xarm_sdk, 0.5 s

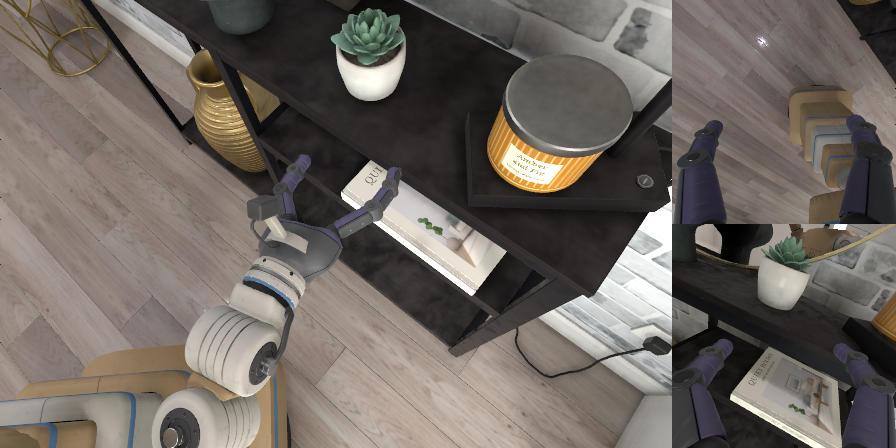R 345 -500 821, 85 -49 -18, -43 -85 29, 108, tips 0 -63 146, 0 62 147. L 459 279 1013, -3 0 -100, 0 -100 0, 126, tips 0 75 146, 0 -74 147. Camera 95 -514 1253, 39 6 -92, -7 -99 -10
right.set_servo_cartesian([344.6, -499.6, 821.3, 121.6, -70.0, 29.8])
right.set_gripper_position(725)
right.move_thumb(0.0, -62.6, 145.7)
right.move_index(0.0, 61.5, 146.8)
left.set_servo_cartesian([458.8, 279.5, 1012.8, -179.9, 1.9, -0.1])
left.set_gripper_position(850)
left.move_thumb(0.0, 74.6, 146.0)
left.move_index(0.0, -74.1, 146.5)

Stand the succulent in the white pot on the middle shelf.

right.set_servo_cartesian([400.1, -516.5, 876.5, 176.2, -80.3, -18.5])
right.set_gripper_position(729)
right.move_thumb(0.0, -63.5, 146.2)
right.move_index(0.0, 61.9, 146.7)
left.set_servo_cartesian([459.3, 278.3, 1013.0, -179.9, 1.9, -0.1])
